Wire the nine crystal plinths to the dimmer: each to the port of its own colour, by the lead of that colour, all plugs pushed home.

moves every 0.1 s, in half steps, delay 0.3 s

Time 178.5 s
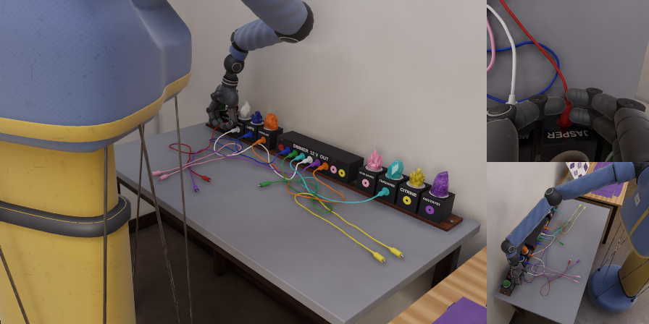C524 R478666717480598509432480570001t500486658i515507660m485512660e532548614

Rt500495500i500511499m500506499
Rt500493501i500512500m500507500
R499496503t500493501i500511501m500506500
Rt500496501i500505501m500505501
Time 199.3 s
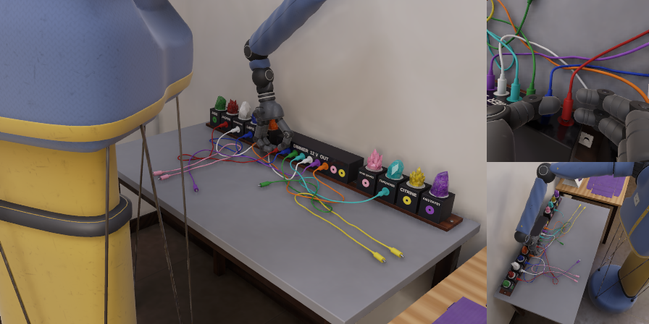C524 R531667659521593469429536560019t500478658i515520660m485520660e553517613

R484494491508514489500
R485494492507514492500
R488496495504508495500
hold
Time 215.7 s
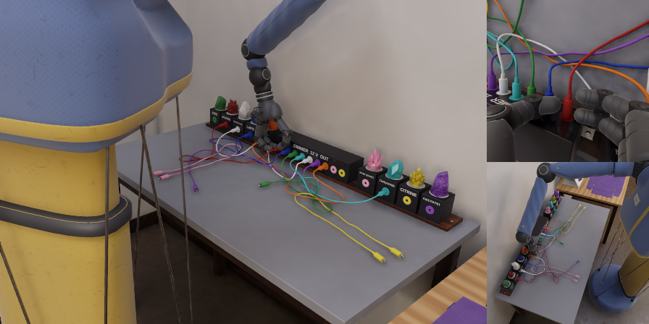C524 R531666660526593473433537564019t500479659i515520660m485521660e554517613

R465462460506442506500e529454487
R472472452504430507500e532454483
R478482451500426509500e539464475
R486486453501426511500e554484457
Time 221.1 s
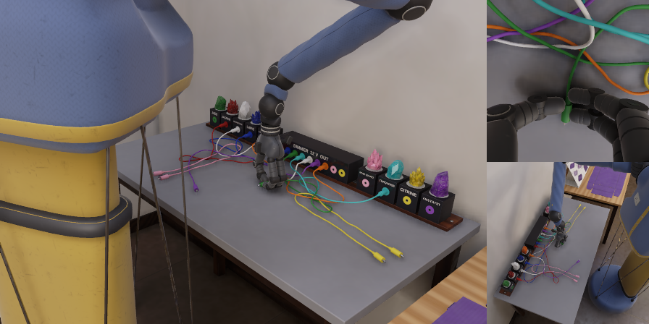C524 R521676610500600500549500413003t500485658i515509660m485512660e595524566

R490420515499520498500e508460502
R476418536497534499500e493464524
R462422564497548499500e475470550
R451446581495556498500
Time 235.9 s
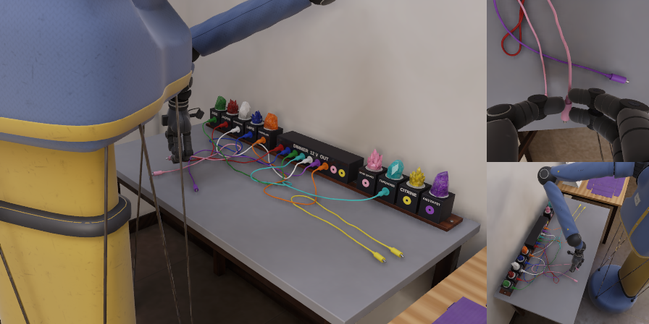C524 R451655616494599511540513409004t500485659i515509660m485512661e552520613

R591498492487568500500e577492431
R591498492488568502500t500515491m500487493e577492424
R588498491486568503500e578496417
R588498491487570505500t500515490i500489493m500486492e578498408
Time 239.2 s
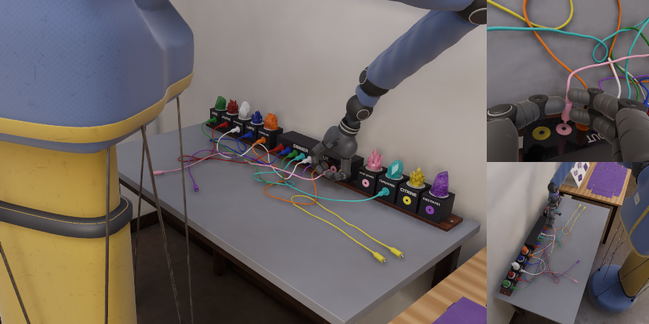C524 R565666612473593526433463565002t500485660i515508661m485513661e613516509

R505498504504508495500
R507498508504508495500
R513496511
R515496515
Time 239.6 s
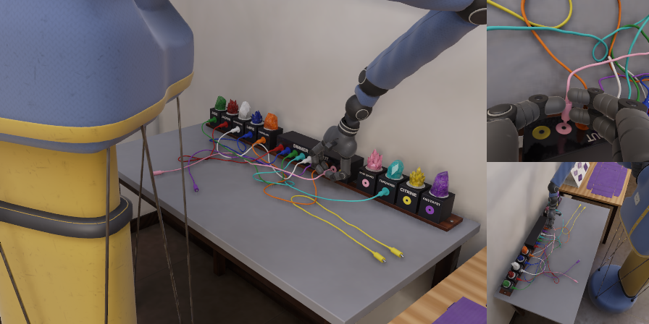C524 R566666612475593527434463566002t500485660i515508661m485513661e613516509

R516496517500502500500
R516496517
R514496513
R510496510
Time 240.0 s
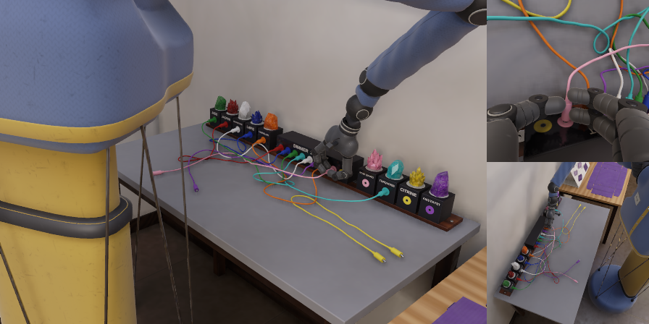C524 R568666614477593529436463567002t500486659i515508661m485513661e613517509

hold
hold
hold
R513496511
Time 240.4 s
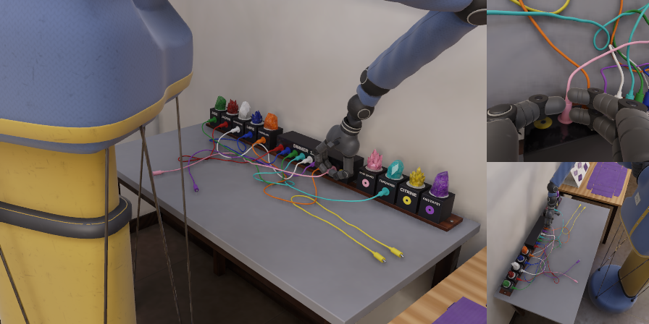C524 R569666615477593529436463568002t500486659i515508661m485513661e613517510

hold
R510496510
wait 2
R508496507
R505496504t500524483m500478487
Rt500517488i500488491m500484491
Rt500504495i500501496m500497496
Rt500495499i500510499m500506499
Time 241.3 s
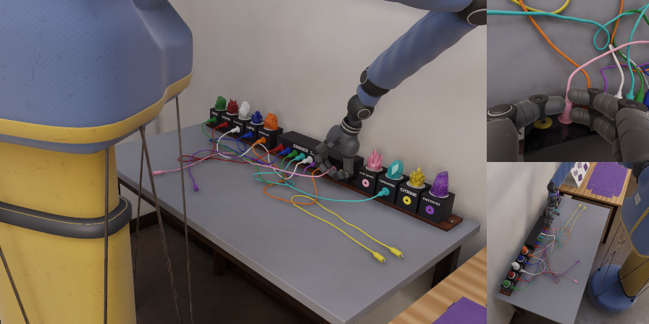C524 R569666615477593529436463568002t500486659i515508661m485513661e613517509

Rt500493500i500511500m500507500
Rt500493501i500510501m500507501
Rt500497501i500504501m500506501
Rm500505501
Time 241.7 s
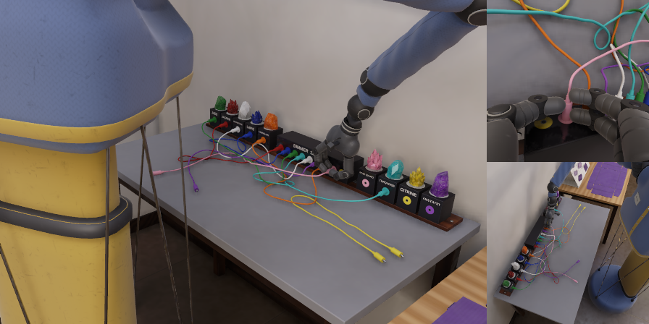C524 R569666615477593529436463568006t500485658i515511659m485514659e613517509

R496490500m500504501
R493480490i500499500
R488468477500498500500
R469456467499490498500m500499500
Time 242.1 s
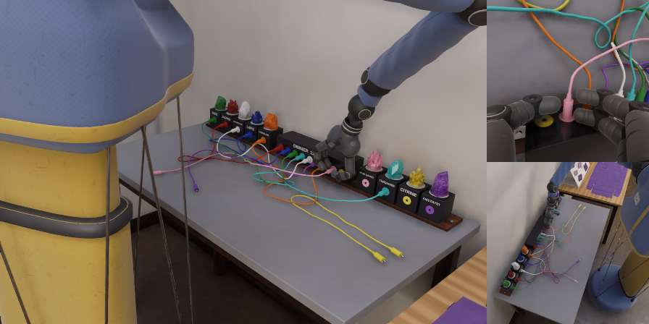C524 R569666615477593529436463567019t500479659i515520660m485520660e613517509

R449450464498480496500m500498500
R420456475496466497500m500497500
R399468489495454496500e498494551
R390484503494444494500
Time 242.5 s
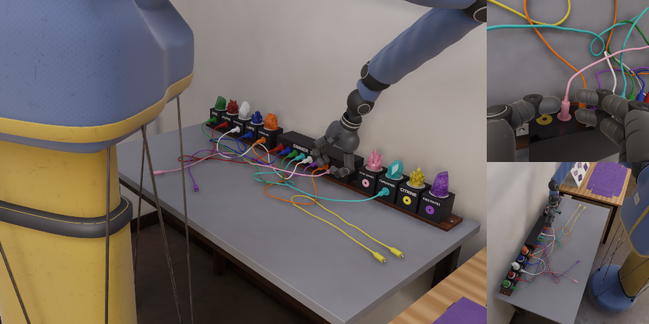C524 R566660611477593528434463565019t500479659i515519660m485522661e614514504

R389492512494438494500
R389498514493436492500
R397498515495436491500e473510623
R398500514498436492500e466504627
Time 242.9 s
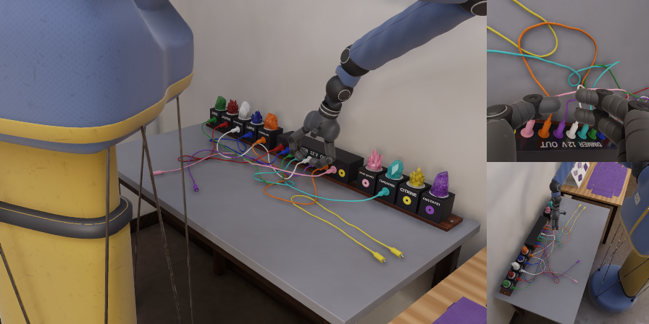C524 R547653608473595518415468541018t500479659i515519660m485519660e614512513

R398500514498434492500
R403500514500434491500
R404500516501434490500
R403500514501432490500
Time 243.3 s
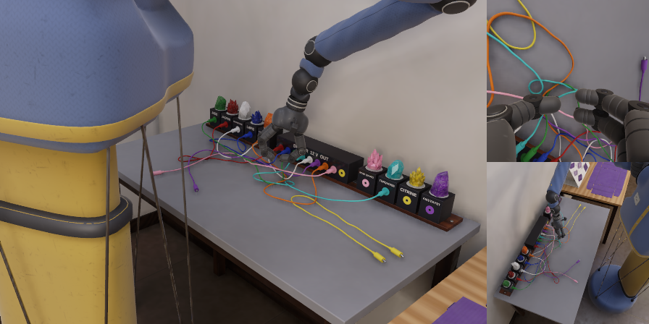C524 R521654611474597500404475490018t500479659i515519660m485519660e605516547

R404500511502432492500e428500623
R404498511505434493500e424496616
R402498512505434493500
R404500511506434494500
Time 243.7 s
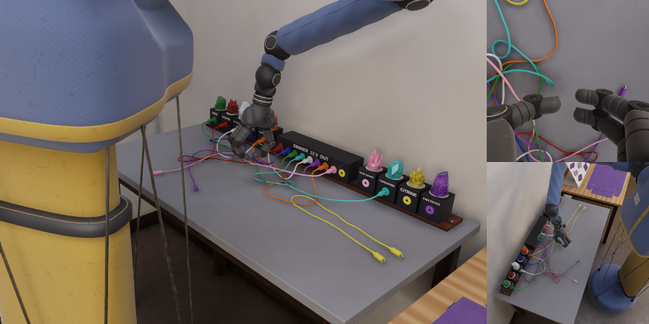C524 R503654614483598491417481448018t500479659i515519660m485519660e595517568

R401500510508434493500
R399500511509434495500e404498593
R399500511508436498500
R395500511508436498500
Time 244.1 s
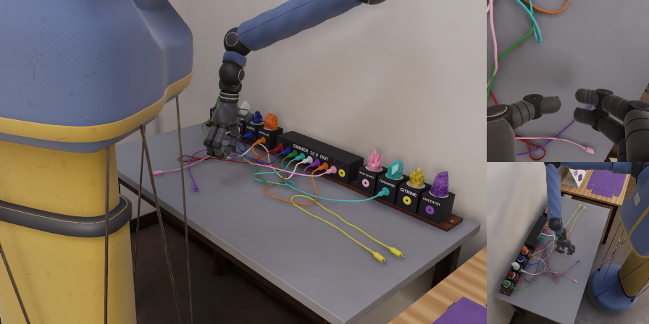C524 R483655617493599489453487413018t500479659i515519660m485519660e576517593

R392500511509438500500
R390504512509444500500
R397508510507450501500e405506551
R405516510505458502500
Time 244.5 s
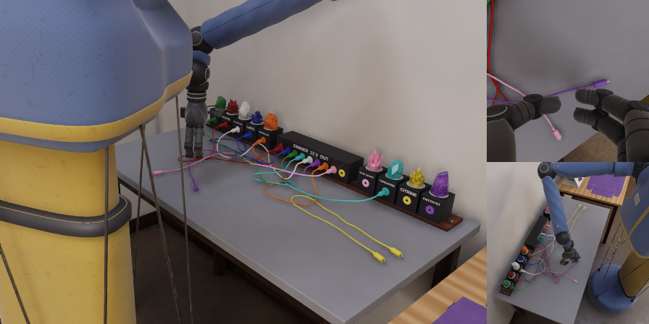C524 R461655619500600493501493400018t500479659i515519660m485519660e554518612

R419524510505468502500
R442534506504480503500
R462538502
R482532501501498502500
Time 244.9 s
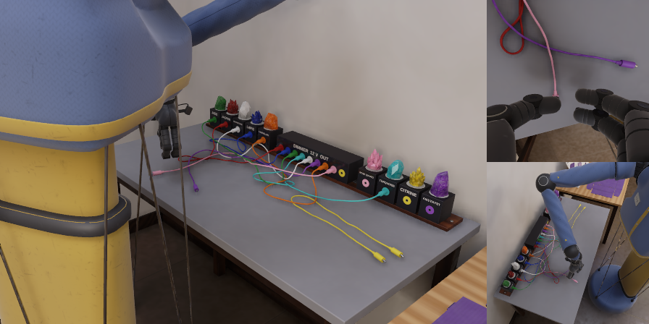C524 R438658622501600498540498408018t500479659i515519660m485519660e531520625

R494524501
R499514498502500499500
hold
R497498499
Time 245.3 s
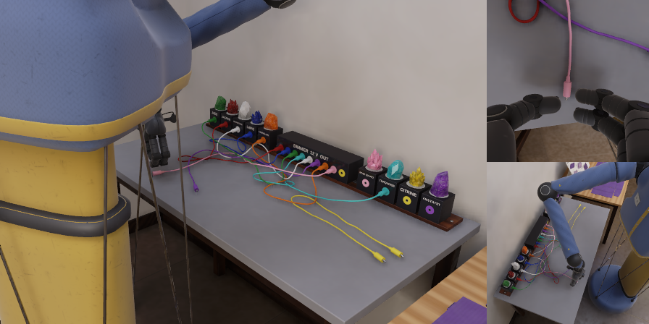C524 R430666624500600500548500412018t500479659i515519660m485519660e523527626

hold
R500498500
R507506505500502500500
R515516510500504500500
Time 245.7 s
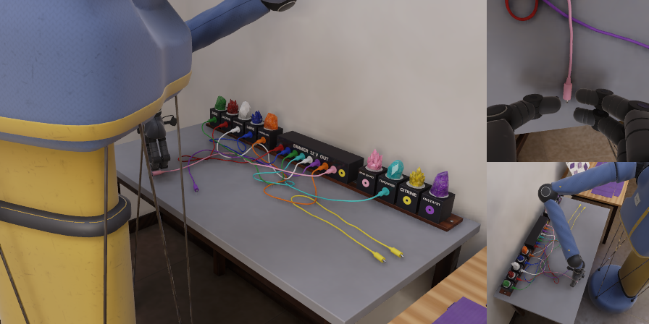C524 R429668624500600500548500412018t500479659i515519660m485519660e522528626

R517526511500504500500
R514532509
R506528503
R500518500t500504500i500496500m500495500e499508498
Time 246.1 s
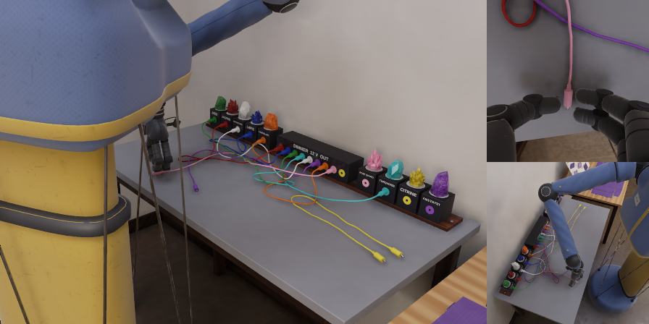C524 R432672626500600500546500411018t500479659i515519660m485519660e524530625

R497508499t500505500i500495500
Ri500495500m500494500
Rt500504500i500495500m500495500
Rt500499500i500495500m500500499
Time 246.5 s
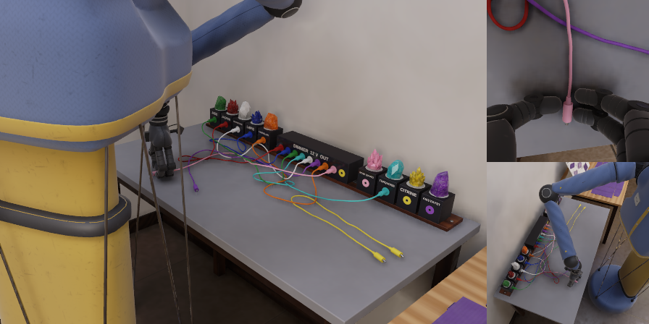C524 R434676626500600500546500411014t500481659i515517660m485517660e524532624

Rt500498499i500495499m500501499
Ri500494499
Ri500495500
R497498499i500495500
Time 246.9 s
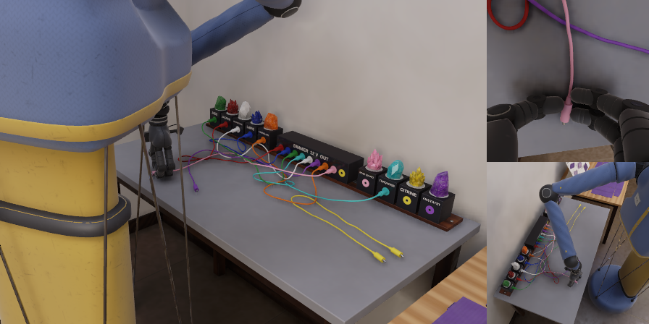C524 R434676626500600500546500411008t500483659i515512661m485514660e524532624

Rt500502500i500499500
Rt500510496i500494496m500493497
Rt500518490i500487492m500486493
Rt500520487i500484489m500483491
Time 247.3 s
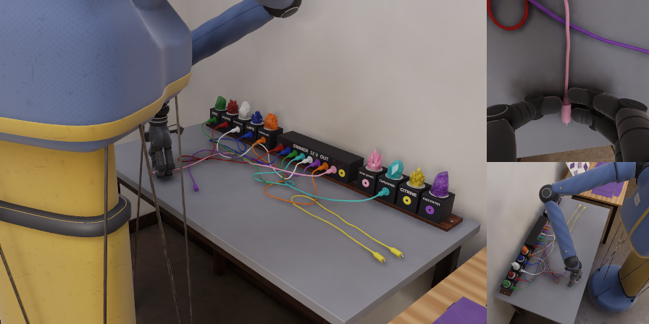C524 R434676626500600500546500411008t500481659i515508661m485515660e524532624

Rt500516490i500486491m500486493
Rt500515491i500487492
hold
Rt500516491i500486492
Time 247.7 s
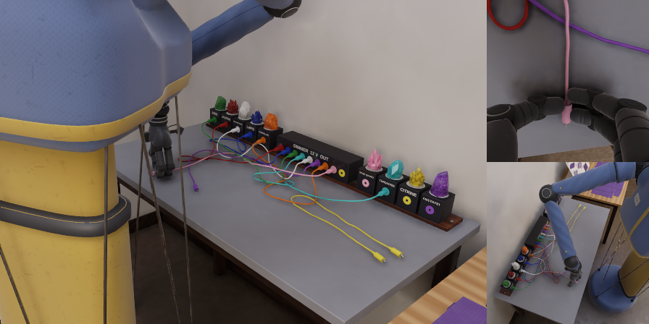C524 R434676626500600500546500411003t500485657i515507660m485513659e524532624

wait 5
R499500498
hold
Rt500517490i500485491m500485492
Rt500519488i500483489m500484491
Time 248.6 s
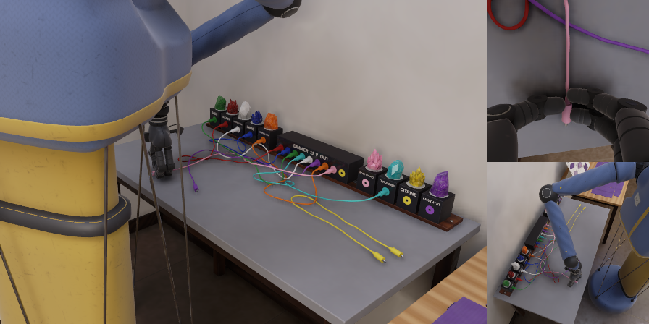C524 R434676626500600500546500411003t500485658i515508660m485513660e524532624

Rt500521486i500481488m500482489
R497496499t500522485m500481489
R497480499t500522486
R499458498500502500500t500520487m500482490
R506434494500510500500t500517489i500484490m500484491
R516418491497518499500t500516491i500485492m500486493
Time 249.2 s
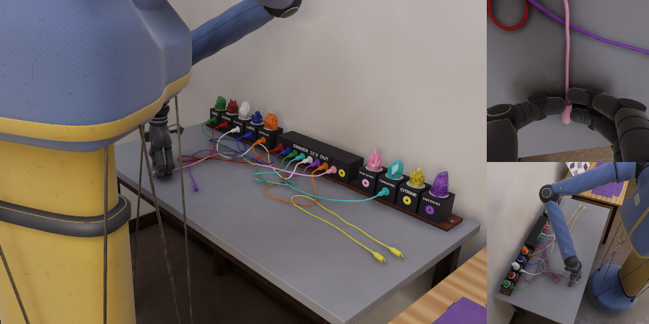C524 R434676626500600500546500411002t500486658i515507660m485513660e524531624

R544416485496530497500t500517490i500485491m500485492e558446489
R574426478496542497500t500519488i500483489m500483490e583450473
R599448469497550499500t500521486i500481488m500481489e604464453
R609474466496552500500t500522485i500480487m500480488
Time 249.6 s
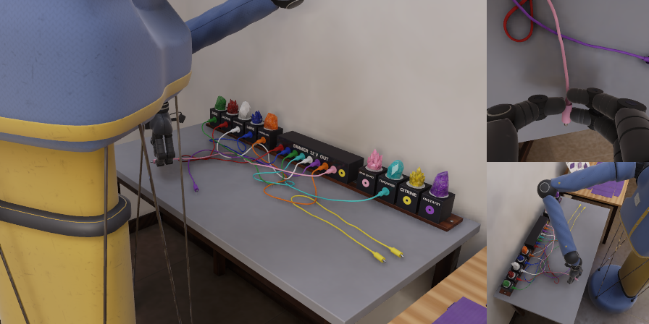C524 R436663626500600500540500408002t500485658i515507661m485513660e529524624

R614488463493556499500
R610496463493560499500
R607500467495562498500e606498413
R603500467496562500500e598494408
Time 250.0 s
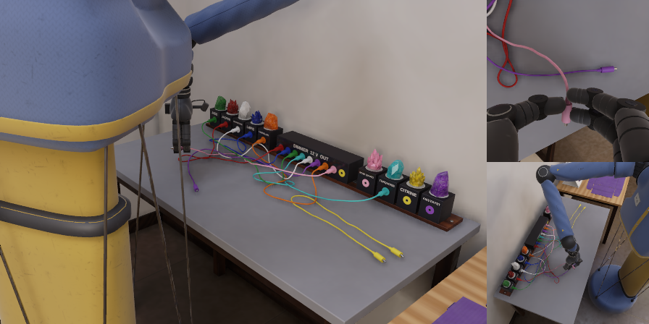C524 R459651619500600497500497400002t500486658i515507661m485513660e557516611

R605498466496562500500e600492398
R603498467496562500500e596494391
R603498467496564502500e593492382
R601498468496564502500e585488379
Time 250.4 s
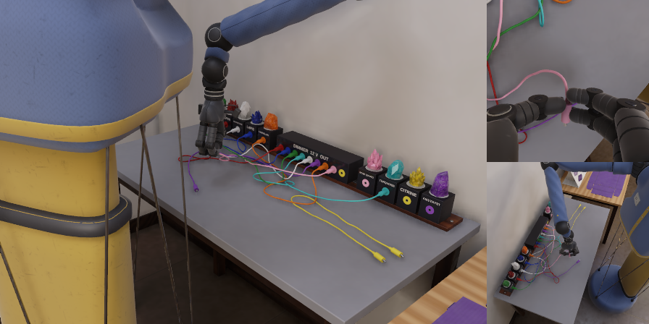C524 R483651611497600494454494412002t500486658i515507661m485512660e580515590

R601498468496564502500e578492371
R601498468497564504500e571490366
R603498467497566504500e563488364
R601496468499564503500e554486364
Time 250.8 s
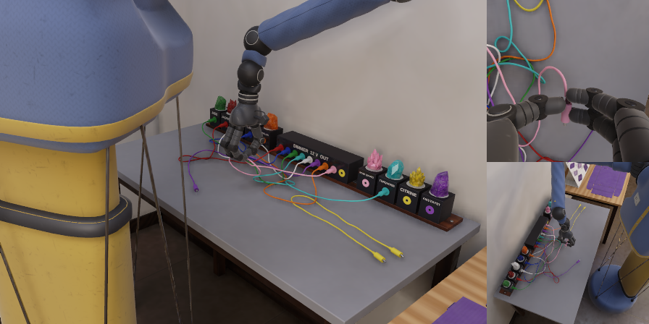C524 R503651605493600494421491440001t500486659i515507660m485512660e594514571

R603496467500562504500e546482362
R604498465500562504500e536484365
R608498464500562504500e529484364
R608498464502560504500e519486371
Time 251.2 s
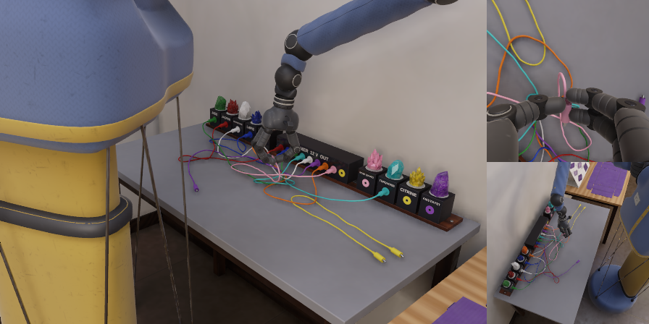C524 R526651598488599497402487486001t500486659i515507660m485512660e608511541

R613498464502558504500e513482377
R610500463502552504500
R609508471503548501500
R601520477503542501500
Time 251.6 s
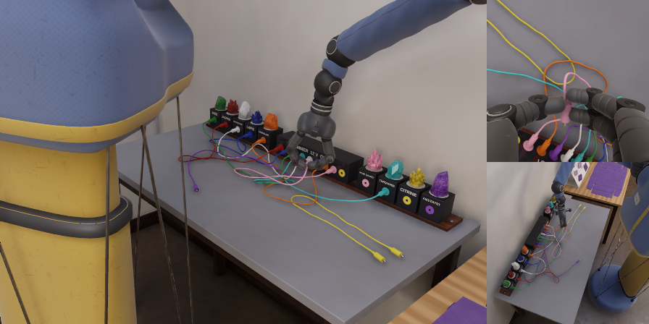C524 R550651590484599504407484533001t500486659i515506660m485512660e615507512

R584532491503532501500
R565542503503524501500t500522485i500481488m500482489
R539544513500514500500e500514525
R519540515t500523484i500480487m500481489e500514534
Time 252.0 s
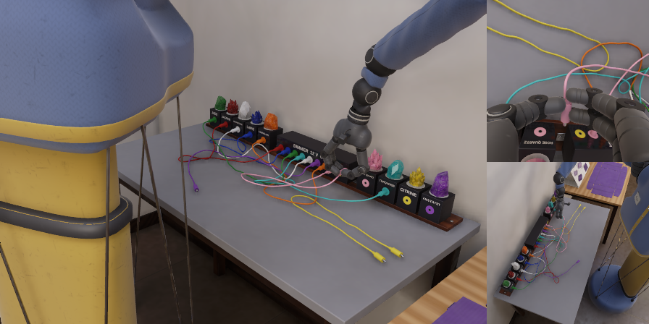C524 R577655584484598512428481566001t500486659i515506660m485512660e615505491

R508528514e499514528
R501518506
R499506503t500522485i500481488
Rt500519487i500483490m500484491
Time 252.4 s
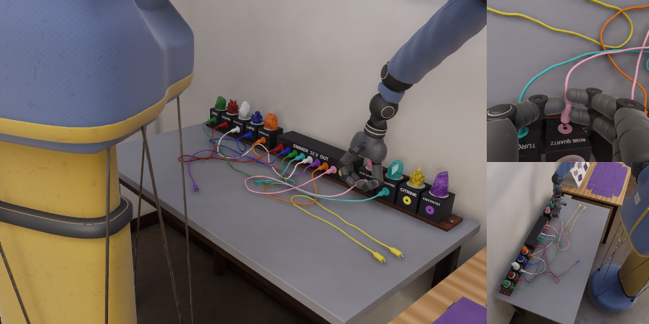C524 R585664587485598513434480572001t500486659i515506661m485512660e615507495

Rt500517489i500485491m500485492
hold
hold
hold
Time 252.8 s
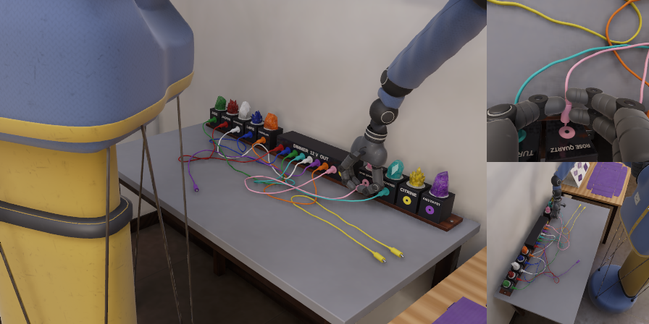C524 R586667587485598513434480572001t500485659i515506661m485512660e615509497

R497496499
R496494500
hold
hold
hold
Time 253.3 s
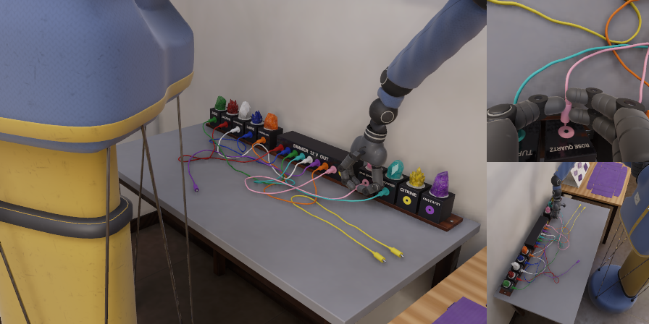C524 R586666588485598513434480572001t500485659i515506661m485512660e615509497

R484490488
R465484478499502498500
R443492474497502495500
R423504476493500490500
R418520487485498485500e497522574
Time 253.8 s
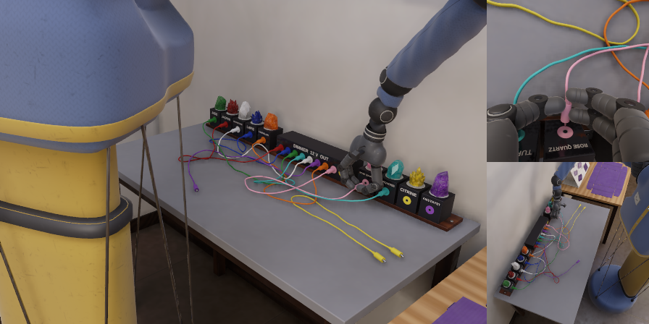C524 R584665586485598513434480572001t500485659i515506661m485512660e615508495

R426534501482500483500t500519488i500484490
R468534522485500485500t500521486i500482488m500483490
R509530529493500490500t500523484i500480487m500481489
R521524523495500496500
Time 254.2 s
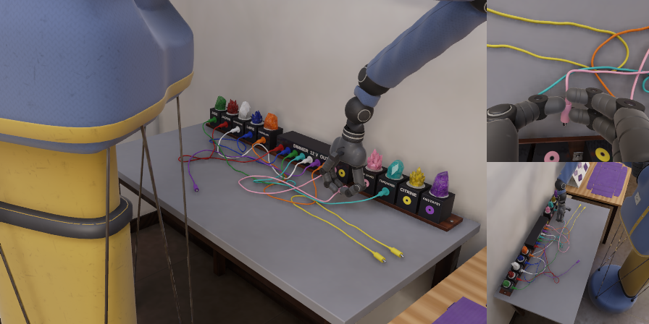C524 R568668582494600506433492573001t500485659i515506661m485512660e614513509

R515518510t500521485i500482488m500482489
R506508506t500515489i500489491m500488492
Rt500503496i500502497m500499497
Rt500495500i500512500m500506500
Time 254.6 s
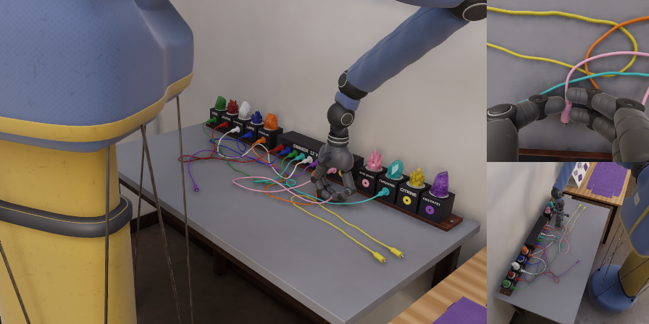C524 R569675587500600500433500574001t500486659i515506661m485512660e612517519

Rt500493500i500513500m500507500
Rt500493501i500512501m500507501
Ri500505500m500504500
Rt500499501
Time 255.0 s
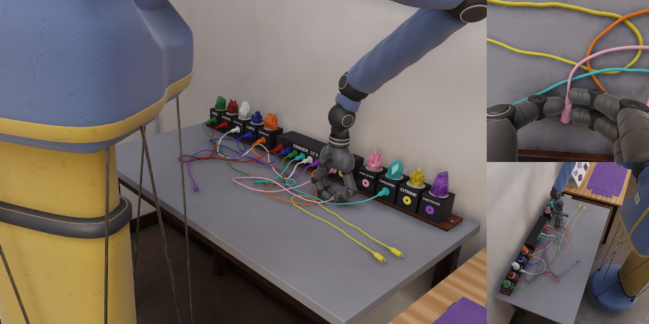C524 R570676588500600500432500574009t500483658i515513659m485515660e612517519

Rt500501500i500499500
Rm500499500
hold
hold
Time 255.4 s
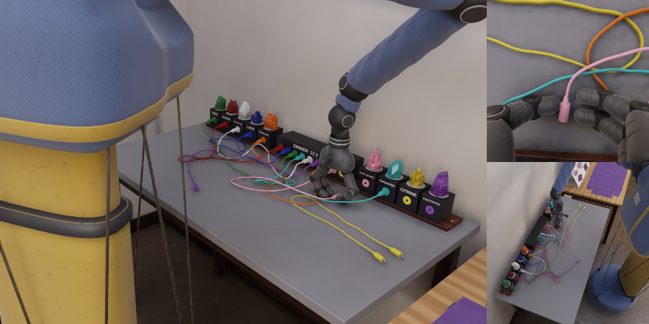C524 R570676588500600500432500574020t500478659i515520660m485520660e612517519

hold
R499476498
R499454498
R499430498502502499500e508466477
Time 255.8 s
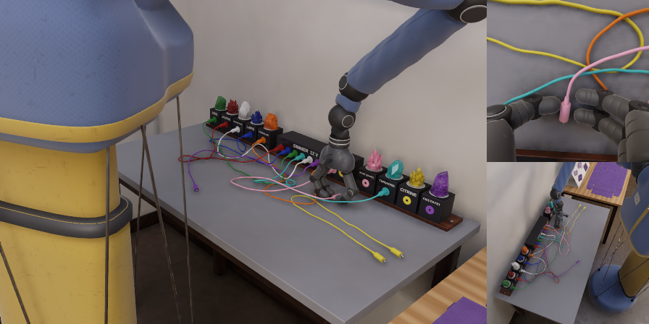C524 R570676588500600500433500574018t500479658i515520660m485520660e612517519

R501418502500506500500
R515432510500508500500
R526460518498510501500
R523506517498508501500
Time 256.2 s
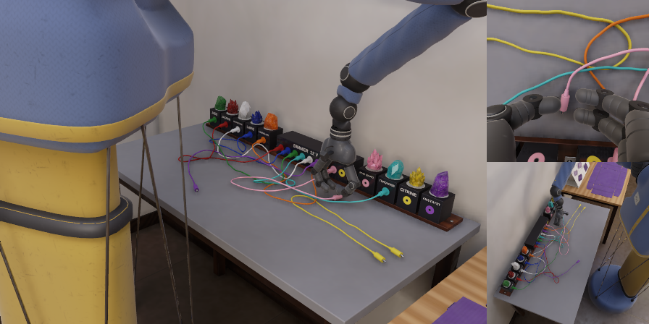C524 R570665588500600501433500575018t500479658i515520660m485519660e614510514

R512544509
R504548503
R497532499
R496514497
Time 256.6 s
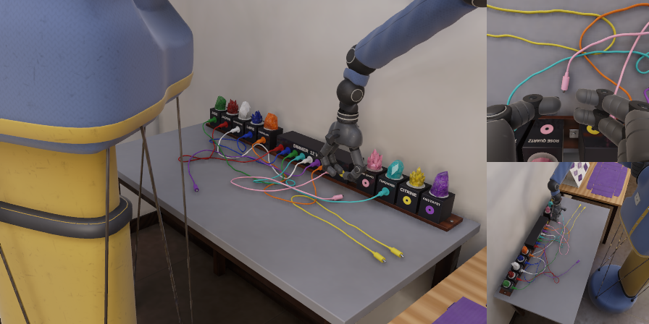C524 R575661591500600500438500578018t500479658i515520660m485519660e614511515

R496502497
hold
hold
R490506490500508500500
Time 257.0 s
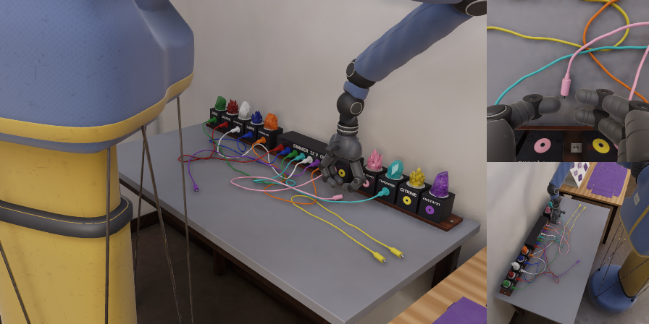C524 R575668591500600500438500578018t500479658i515520660m485519660e613513516

R480516479500512500500e498508501
R478526476501512497500
R481530481502512499500
R486528487
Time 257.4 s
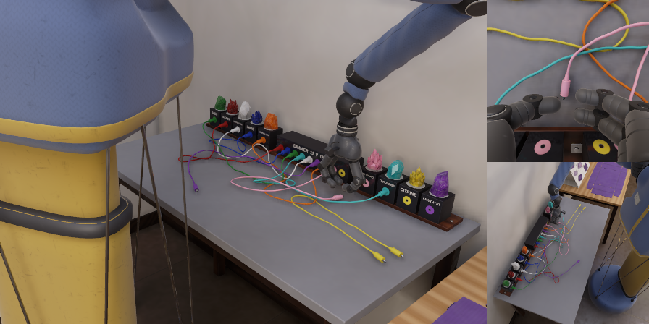C524 R574669591500600500440500580018t500479658i515520660m485519660e613514516

R493518495
R497508499500500500500
hold
Rt500500501i500500501
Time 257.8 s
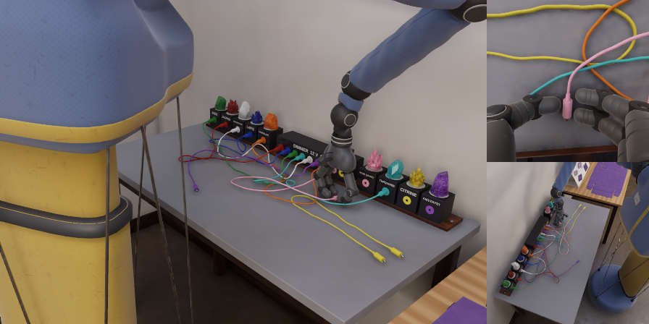C524 R571676586500600500446500584018t500479658i515520660m485519660e612517517

Rm500500501
Rt500503501i500497501m500496501
Rt500504500i500495500
R497500499t500505500i500495500m500495500
Rt500504500i500495500m500495500
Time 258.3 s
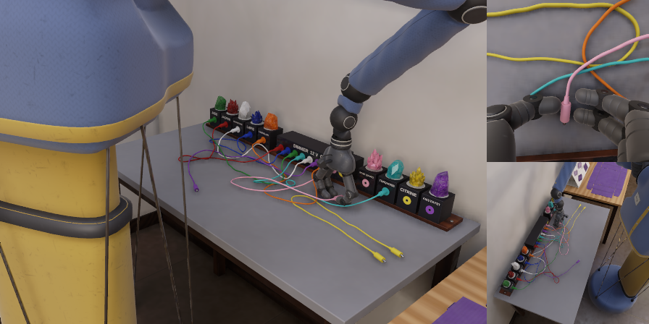C524 R571676587500600500446500584017t500479658i515519660m485519660e612517517

Rt500498500i500495500m500499500
Rt500498500i500495500m500501500
Ri500495500
Ri500495500
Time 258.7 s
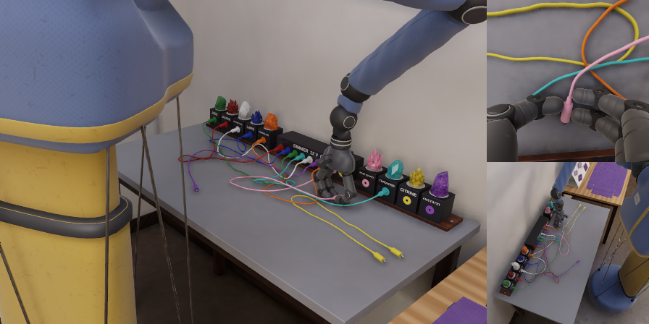C524 R571676587500600500446500584008t500483659i515514660m485515660e612518517

Ri500495500
Rt500509496i500494497m500493497
Rt500517491i500488493m500486493
Rt500523485i500483488m500481489
